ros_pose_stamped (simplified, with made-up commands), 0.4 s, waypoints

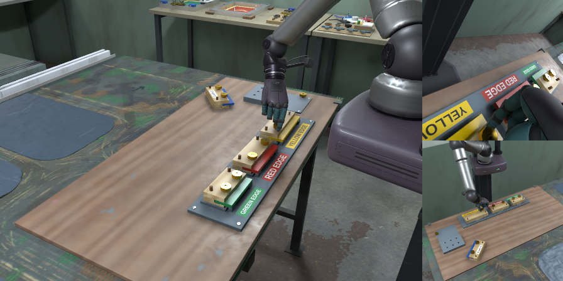R 409 -129 61, 0 0 -100, -61 79 -1, 10, tips 14 29 124, 16 63 125, 7 45 63, -11 43 56, -22 42 51. Base. Camera -96 808 602, 55 -67 -50, -77 -64 1
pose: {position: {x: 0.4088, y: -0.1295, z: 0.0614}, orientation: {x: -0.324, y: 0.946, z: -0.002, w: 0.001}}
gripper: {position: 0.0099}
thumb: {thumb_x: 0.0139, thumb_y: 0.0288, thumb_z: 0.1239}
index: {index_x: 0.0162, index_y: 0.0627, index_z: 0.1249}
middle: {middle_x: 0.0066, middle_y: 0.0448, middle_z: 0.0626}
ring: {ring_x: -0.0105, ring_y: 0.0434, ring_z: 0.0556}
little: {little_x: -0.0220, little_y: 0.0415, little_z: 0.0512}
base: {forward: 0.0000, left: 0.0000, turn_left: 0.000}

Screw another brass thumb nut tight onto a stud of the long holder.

pose: {position: {x: 0.4104, y: -0.1296, z: 0.0597}, orientation: {x: 0.204, y: 0.979, z: 0.001, w: 0.000}}
gripper: {position: 0.0000}
thumb: {thumb_x: 0.0179, thumb_y: 0.0469, thumb_z: 0.1179}
index: {index_x: 0.0183, index_y: 0.0469, index_z: 0.1198}
middle: {middle_x: 0.0066, middle_y: 0.0448, middle_z: 0.0625}
ring: {ring_x: -0.0108, ring_y: 0.0437, ring_z: 0.0553}
little: {little_x: -0.0213, little_y: 0.0408, little_z: 0.0514}
base: {forward: -0.0001, left: 0.0000, turn_left: 0.000}
